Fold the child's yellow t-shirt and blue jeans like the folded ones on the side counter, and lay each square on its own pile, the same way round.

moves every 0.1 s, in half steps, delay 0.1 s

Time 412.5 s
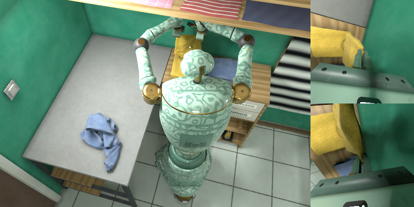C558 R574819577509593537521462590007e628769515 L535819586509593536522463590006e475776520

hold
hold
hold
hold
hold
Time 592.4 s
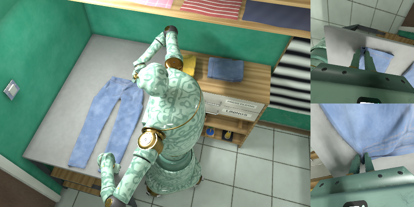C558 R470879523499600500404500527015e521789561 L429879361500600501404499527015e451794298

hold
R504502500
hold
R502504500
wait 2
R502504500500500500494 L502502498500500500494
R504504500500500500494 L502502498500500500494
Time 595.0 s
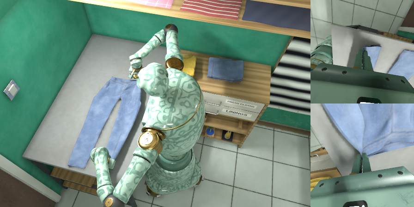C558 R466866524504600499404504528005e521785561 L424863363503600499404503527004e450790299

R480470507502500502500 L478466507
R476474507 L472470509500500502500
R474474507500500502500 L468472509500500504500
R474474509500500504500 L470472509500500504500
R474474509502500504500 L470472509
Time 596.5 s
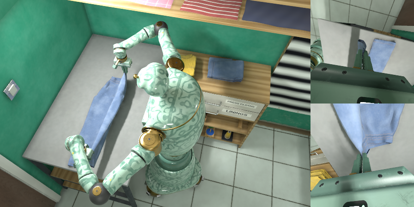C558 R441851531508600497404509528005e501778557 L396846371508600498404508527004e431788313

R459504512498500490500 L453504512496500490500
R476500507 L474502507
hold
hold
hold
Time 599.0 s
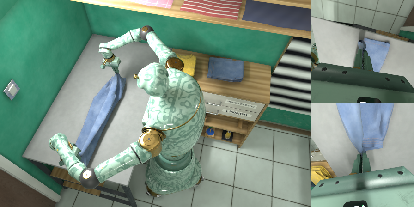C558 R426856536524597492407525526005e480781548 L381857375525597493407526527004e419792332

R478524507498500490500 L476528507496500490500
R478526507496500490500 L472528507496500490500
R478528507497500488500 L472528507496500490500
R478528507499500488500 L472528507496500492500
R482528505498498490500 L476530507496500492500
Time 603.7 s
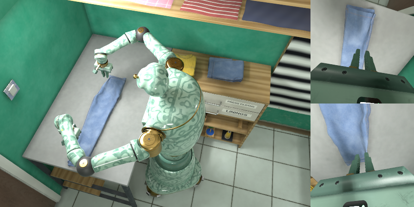C558 R409850521497600501404497527015e477776546 L375846405497600501404496527015e414788344

R508472454498500496500 L538462554
R508474454 L538464552500500496500
R508474454500500498500 L540464552
R508474456500500498500 L536466550500500498500
R505484474 L523478531
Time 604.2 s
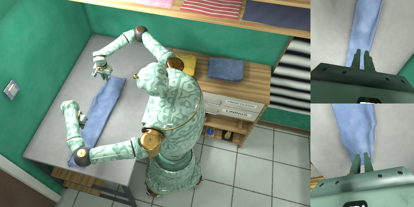C558 R411843509499600501404499527012e474772543 L385836420499600500404499527012e412781354

R502494490498500498503 L508492510500500498503
hold
R502500500500500500497 L500500500500500500495
hold
L502498500
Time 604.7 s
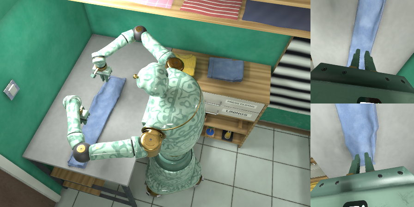C558 R412842507500600500404500527010e473772542 L387835423500600500404500527015e412781355

hold
hold
hold
hold
R504498510500508500503 L497504484500486500504
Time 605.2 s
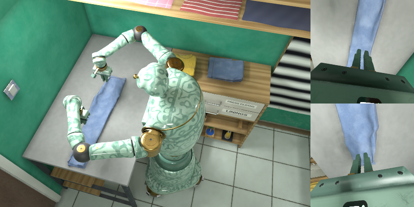C558 R412842507500600500404500527010e473772542 L387835423500600500404500527010e412781355

R505496520500518500505 L491508468502472498508
R507494524500520500500 L490510459502466498500
R507494524500520500500 L490510459502466498503
R507496526500520500500 L490510461502464498500
R507496526500520500505 L490510461500466498504
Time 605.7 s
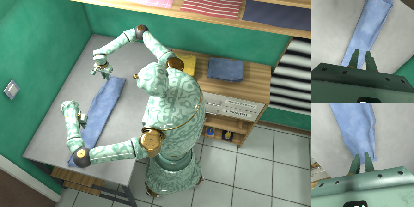C558 R413841512500600500409500542015e477772545 L384837414501600502400501501021e413781346

R507496524500520500500 L488510461500466498500
R507496524500520500500 L488510461502466498504
R507496524500520500500 L490510461502466498500
R509496524500520500505 L490510461502466498503
R509496524500520500500 L490510461500466500500
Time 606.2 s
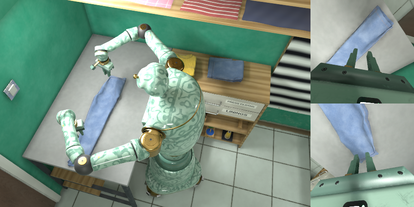C558 R415840519500600500419500559025e481773548 L381840404502600504405503469032e416782338

R507496526500520500500 L490510461500466498504e511494472
R507496526500520500500 L490510461502466498500
R507496524500520500505 L488510461502464498504
R507496524500520500500 L488510461502466498500
R507496524500522500503 L490510461502468498500
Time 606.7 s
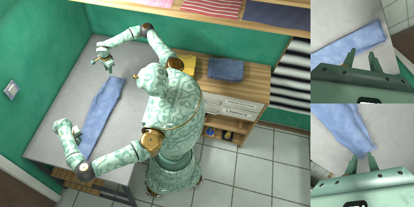C558 R416840526500600500431500573030e484773550 L378843393502600506420505440040e419782331

R509500528496526498500 L493516470500472498500
R511502531492530498503 L495522478500478498500
R511504533490532498500 L495524480502480498500
R509502530490532500503 L495522480502480498503
R509500528490532500500 L495522480502480498500
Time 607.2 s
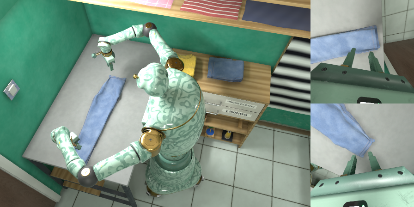C558 R419840534501600494453506588039e489775553 L376849386503600508437508423041e421784327

R511502531490532498500 L495524482502480498500
R511504533490532498500 L495524482502482498500
R509502532490532500505 L495522482502482498500
R509502532490532500500 L497522480502480496500
R509502530490532498503 L497524480502480496503
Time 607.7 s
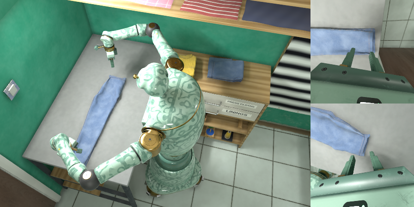C558 R421841543498599484483515597044e494778555 L374855381503599510452511413043e423787324

R509502530490532498500 L495524480502480498500
R507502530490532500503 L495524480502482498500
R509502532490532500500 L495522480500482498500
R509502530490530498500 L495520484500482498500
R505500520494518498500 L496512490502488498500
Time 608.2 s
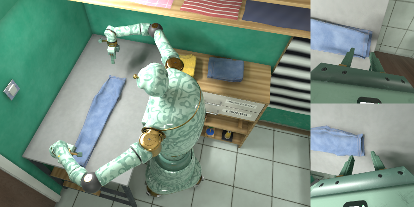C558 R423842551494597476513525596050e498781557 L373862375504599512469513406046e424790323

R502500504498506500500 L500504496
hold
hold
hold
L500498500
R500498500 L500506500
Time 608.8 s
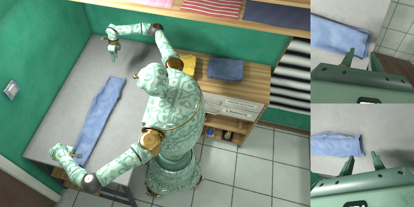C558 R423842553493596475518526595050e499781557 L373863375504599514473514405046e424790322

L500522502498500502500
L502534504496500502503
L502538504
L500536504
L500536502498500500500
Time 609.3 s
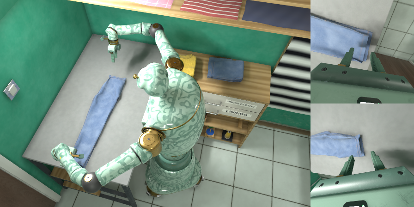C558 R423842553493596475518526595050e498781557 L373871375503599512472512405049e423794325

L500526504
L502512502
L502502500500500502500
hold
hold
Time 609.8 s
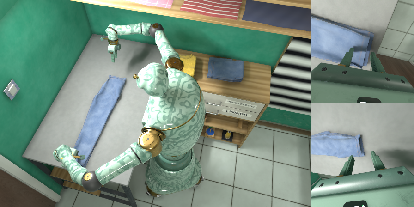C558 R423842553493596475518526595050e498781557 L373875376503599511472511405049e423796326

L500500500
L500502500
L500504500
L502506500
L502506500
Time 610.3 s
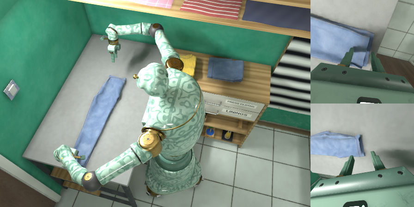C558 R423842553493596475518526595050e498781557 L373876376503599511472511405049e422796326

L502506500
L500506500
L500506500
hold
hold
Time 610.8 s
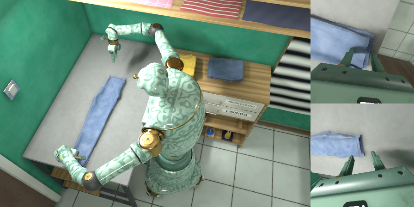C558 R423842553493596475518526595050e498781557 L373878376503599511472511405049e422797327

hold
L502500504502498500495
L502500506504498498490
L502500504
L502500504504500498495
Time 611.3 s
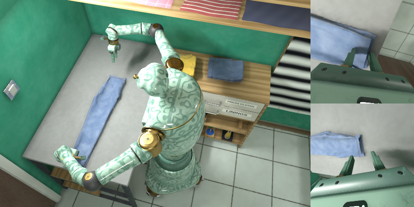C558 R423842553493596475518526595050e498781557 L373878377504599512473513405039e422797327

L504500506
L504500506504500498495
L504500506506500498500
L502500504508500498495
L502498506508500498500
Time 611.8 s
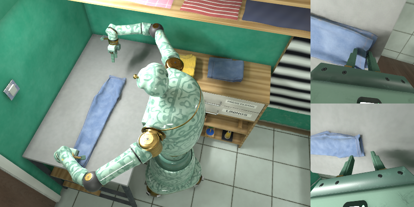C558 R423842553493596475518526595050e498781557 L373878378505598518473518405025e423798326

L502500506510500498494
L504500506512500497500
L504500504514500495495
L502500506514500495500
L502500506514500497495
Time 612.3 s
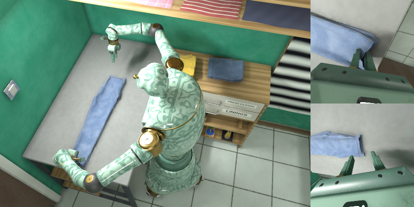C558 R423842553493596475518526595050e498781557 L374878380509595529474530408016e424800325

L502500506510500498500
L502500504
L502500504
hold
hold
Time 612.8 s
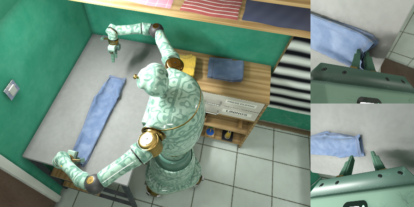C558 R423842553493596475518526595050e498781557 L374878381509594533475534409012e425801324

hold
L502500500500500500494
L502500500500500500494
L500500500500500500494
L500502500500500500495
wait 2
L502476504504500498500
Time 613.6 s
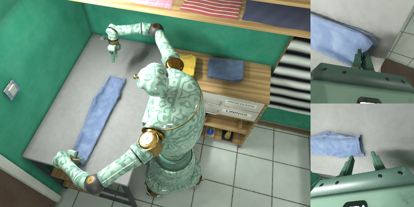C558 R423842553493596475518526595050e498781557 L374877381509594533475534409008e425801324

L503450512508502498500
L507442518504502500500
L509446524498500500500
L511448527496500500500
L509450528496500502500
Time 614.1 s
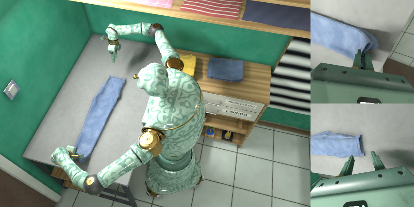C558 R423842553493596475518526595050e498781557 L375865385510593534475536410008e424795323

L511458529492500502500
L511468531490502502500e485472519
L511472533490502504500
L511470533488500503500
L513470533488500503500
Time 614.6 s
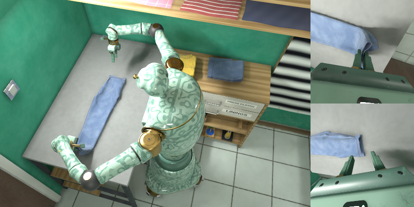C558 R423842553493596475518526595050e498781557 L378856394508596526473528408008e421788327

L513472533488500503500
L512478535488500503500
L512484539486500503500
L514488541486500503500
L514488541486500505500
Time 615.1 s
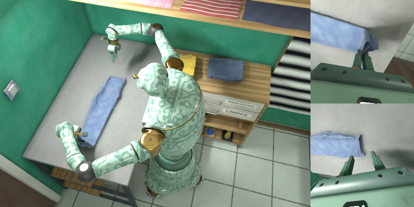C558 R423842553493597475518526595050e498781557 L381850404504599514473515405008e416783337

L512486539486500505500
L512488535486502503500
L507492522492500502500
L504498508496500502500
hold
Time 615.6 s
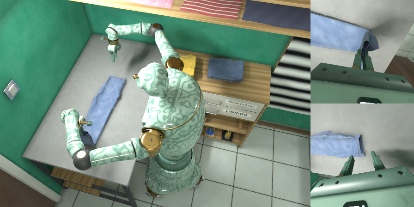C558 R423842553493596475518526595050e498781557 L383847412501600503473504404007e413779346

hold
hold
hold
L507500516492500502500
L513504533484500505500
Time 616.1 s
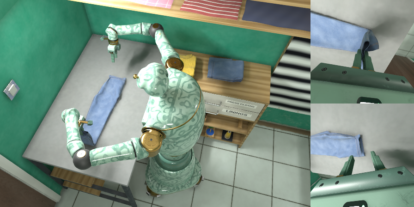C558 R423842553493597475518526595050e498781557 L384848414500600499472499404007e413779348

L512504543480500507500
L512504543480500507500
L514506539480500507500
L514506539480500507500
L512510539482500505500
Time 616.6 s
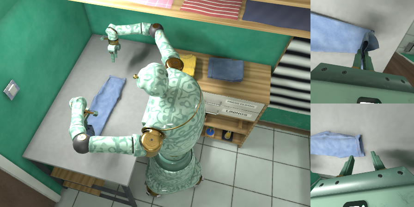C558 R423842553493597475518526595050e498781557 L387849425494598482473481406007e411776368

L512518537484500505500
L512522535484500505500
L512522537484500505500
L512522537484502505500
L512522535486502505500
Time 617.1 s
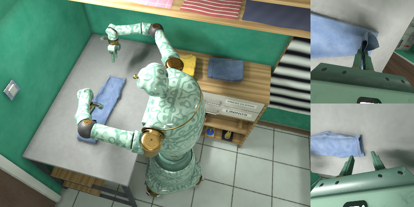C558 R423842553493597475518526595050e498781557 L390855435490594466474465410007e414779388

L511524531488500503500
L511528527490500504500
L509528524492500504500
L507526522492500504500
L507526524492500504500
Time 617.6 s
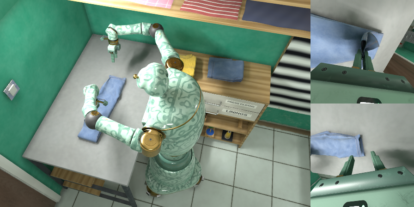C558 R423842553493597475518526595050e498781557 L392863442488590457475456414007e419786402

L509530524492500504500
L509536524492500504500e532550542
L507540522492502504500e536556540
L505528512
L504510504
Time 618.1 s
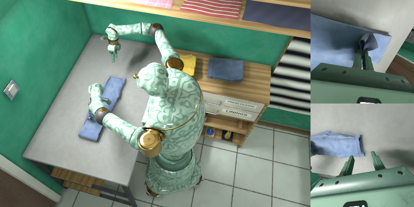C558 R423842553493596475518526595050e498781557 L394872448486586451476449417007e427798413

hold
hold
hold
L500500502504500498505
L500502504508498496517
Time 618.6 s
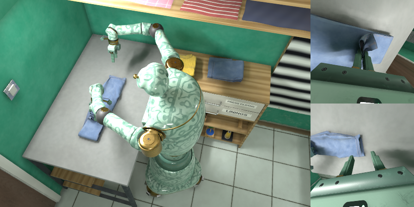C558 R423842553493596475518526595050e498781557 L394872448486587452476450417007e427798412

L502504504510498496500
L504504504512500497500
L505504514518500495500
L509504526524500493500
L511504533526500493500
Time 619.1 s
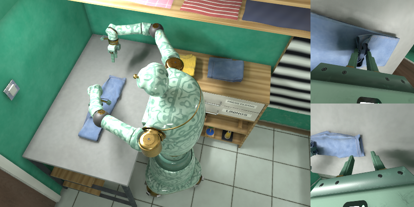C558 R423842553493596475518526595050e498781557 L395873452490593465474464410024e423797407

L511502533526500493500
L511502531524500493500
L509500526522500493500
L509498524522500493500
L507496524522500493500
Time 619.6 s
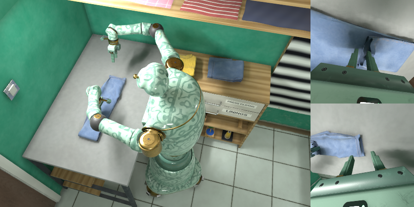C558 R423842553493596475518526595050e498781557 L398874460496599487473487405024e420797401

L505480518518500495500
L504464510512500497500
L502456504508500496500
L504454502508500496500
L506444490506504498500
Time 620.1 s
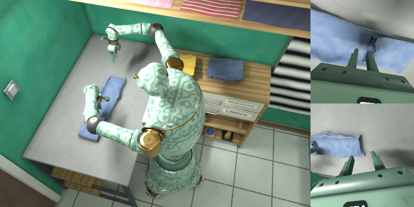C558 R423842553493596475518526595050e498781557 L398865463500600499472499404024e417793396

L509434476502510500503
L510428466500512500500
L510428466498512500500
L509428468498510500500
L509428468498510500503
